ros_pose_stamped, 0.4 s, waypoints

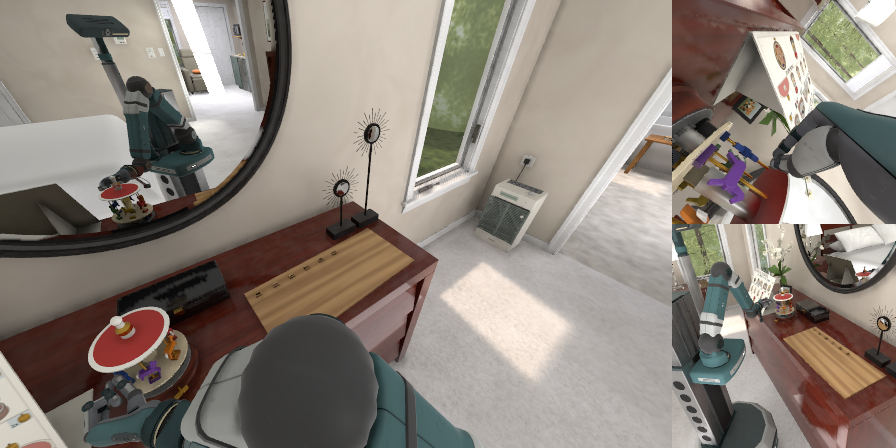R 215 596 148, 75 66 -3, -66 75 3, 0, tips 14 41 125, 17 52 125, 6 43 73. Base. Camera 27 173 675, 80 0 -60, 0 -100 0
pose: {position: {x: 0.2149, y: 0.5957, z: 0.1483}, orientation: {x: -0.244, y: 0.673, z: 0.257, w: 0.649}}
gripper: {position: 0.0000}
thumb: {thumb_x: 0.0138, thumb_y: 0.0407, thumb_z: 0.1245}
index: {index_x: 0.0171, index_y: 0.0522, index_z: 0.1254}
middle: {middle_x: 0.0063, middle_y: 0.0434, middle_z: 0.0731}
base: {forward: 0.0000, left: 0.0000, turn_left: 0.000}

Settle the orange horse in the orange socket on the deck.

pose: {position: {x: 0.2008, y: 0.5838, z: 0.1486}, orientation: {x: -0.251, y: 0.671, z: 0.263, w: 0.646}}
thumb: {thumb_x: 0.0148, thumb_y: 0.0462, thumb_z: 0.1227}
index: {index_x: 0.0173, index_y: 0.0475, index_z: 0.1237}
middle: {middle_x: 0.0063, middle_y: 0.0435, middle_z: 0.0692}
